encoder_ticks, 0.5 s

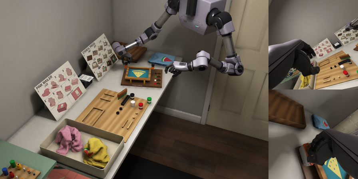R joints 13 27 54 19 -107 167, 289 -539 99, 0 0 -100, -100 5 0, 36, tips 15 21 124, 23 72 126, 5 72 125, -12 41 60, -27 39 54. L joints -9 30 136 64 -57 -25, 434 181 411, 35 -41 -84, -54 65 -54, 40, tips 15 -19 124, 23 -74 126, 5 -74 125, -11 -40 66, -27 -38 59. Torso joints 763. Base. Camera 1602 1328 1450, -49 -65 -59, -80 60 1
2201,2350,2659,2266,831,3946,36,15,21,124,23,72,126,5,72,125,-12,41,60,-27,39,54,1951,2394,3600,2772,1402,1758,40,15,-19,124,23,-74,126,5,-74,125,-11,-40,66,-27,-38,59,763,0,0,2048

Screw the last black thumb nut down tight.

2042,2299,2862,1986,955,3531,36,15,21,124,22,72,125,5,72,125,-12,40,65,-27,38,58,1951,2393,3600,2772,1402,1758,40,15,-20,124,23,-74,126,5,-74,125,-12,-40,66,-27,-38,59,763,0,0,2048
